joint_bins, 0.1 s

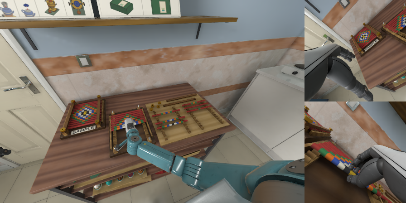R joints 25 1 -44 74 -52 -50 77, 581 -47 852, 56 -4 -83, 82 -10 56, 13, tips 15 32 124, 25 59 126, 7 60 125. L joints 119 93 -105 142 68 -73 52, 366 336 1105, 0 0 -100, -100 0 0, 96, tips 15 12 123, 21 -106 124, 4 -106 125. Torso joints 367. Base. Head -22 41. Camera 127 -31 1432, 70 -28 -65, -37 -93 0

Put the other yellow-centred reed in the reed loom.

128 128 128 128 128 128 128 68 128 122 128 129 136 128 128 133 128 128 128 128 128 128 128 128 255 128 128 128 128 128 128 128 128 128 128 128 128 128 128 128
